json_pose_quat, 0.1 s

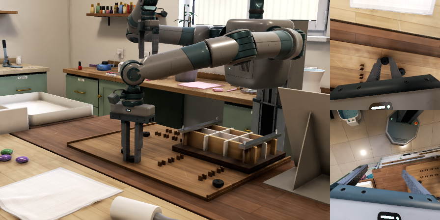R 468 -232 273, 0 0 -100, 0 100 0, 128. L 789 351 24, 0 0 -100, 61 -80 0, 28. Base. Camera 1249 1432 425, -46 -87 -21, -89 46 3
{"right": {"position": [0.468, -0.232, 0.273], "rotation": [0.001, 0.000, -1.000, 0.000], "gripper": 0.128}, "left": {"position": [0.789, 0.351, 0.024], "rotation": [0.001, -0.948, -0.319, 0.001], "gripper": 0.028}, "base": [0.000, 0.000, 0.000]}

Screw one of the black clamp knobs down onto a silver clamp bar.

{"left": {"position": [0.788, 0.351, 0.026], "gripper": 0.000}}
